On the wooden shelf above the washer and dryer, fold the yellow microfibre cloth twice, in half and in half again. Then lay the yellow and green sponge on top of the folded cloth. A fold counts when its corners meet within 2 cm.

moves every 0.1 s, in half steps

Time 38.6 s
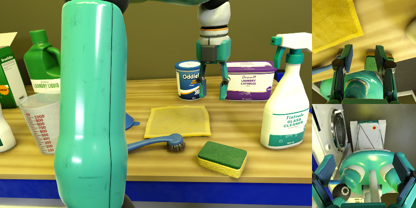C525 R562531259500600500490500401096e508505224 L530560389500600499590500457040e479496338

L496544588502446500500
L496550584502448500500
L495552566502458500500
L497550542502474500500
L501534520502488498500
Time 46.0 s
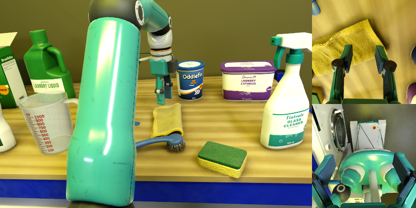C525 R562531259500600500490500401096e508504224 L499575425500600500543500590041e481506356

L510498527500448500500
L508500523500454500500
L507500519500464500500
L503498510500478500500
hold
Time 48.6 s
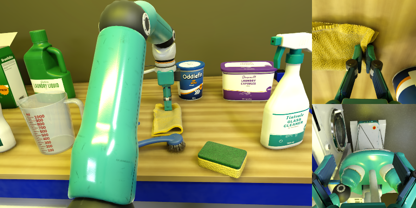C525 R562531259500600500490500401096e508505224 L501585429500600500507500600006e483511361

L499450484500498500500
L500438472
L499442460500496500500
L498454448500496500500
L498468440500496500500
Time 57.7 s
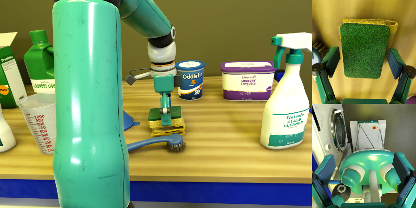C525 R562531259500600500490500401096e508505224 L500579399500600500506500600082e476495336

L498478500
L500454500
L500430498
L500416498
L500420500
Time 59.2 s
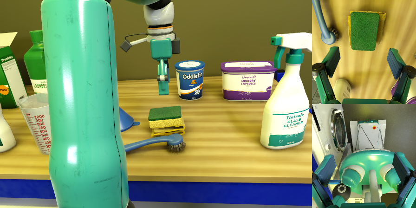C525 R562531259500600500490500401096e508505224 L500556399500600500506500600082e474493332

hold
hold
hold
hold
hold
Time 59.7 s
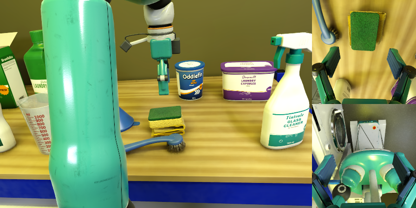C525 R562531259500600500490500401096e508505224 L500556399500600500506500600082e474493332

done
